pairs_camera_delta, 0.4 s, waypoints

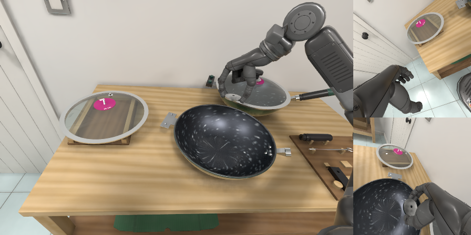R 164 -65 506, -7 87 49, -72 -39 58, 42, tips 15 17 124, 23 74 126, 7 75 125, -10 43 56, -22 41 51. L -405 111 233, -2 91 42, 18 41 -89, 67, tips 15 -6 124, 21 -88 126, 4 -87 125, -12 -88 122, -27 -87 110. Base. Head -30 33. Camera 462, 6 -77 -64

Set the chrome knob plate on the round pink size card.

R: position x=-154 y=-22 z=+26 rotation rx=+1.4 ry=-0.8 rz=-2.2 grip=-15 thumb thumb_x=+0 thumb_y=+8 thumb_z=-1 index index_x=+0 index_y=-3 index_z=-1 middle middle_x=+0 middle_y=-5 middle_z=-1 ring ring_x=+0 ring_y=-1 ring_z=+0 little little_x=+1 little_y=+0 little_z=+0 | L: position x=-1 y=+0 z=+0 rotation rx=+0.0 ry=+0.0 rz=-0.1 grip=-1 thumb thumb_x=+0 thumb_y=-1 thumb_z=+0 index index_x=+0 index_y=-1 index_z=+0 middle middle_x=+0 middle_y=+0 middle_z=+0 little little_x=-1 little_y=-3 little_z=-2 | base forward=+0 left=+0 turn_left=+0.0
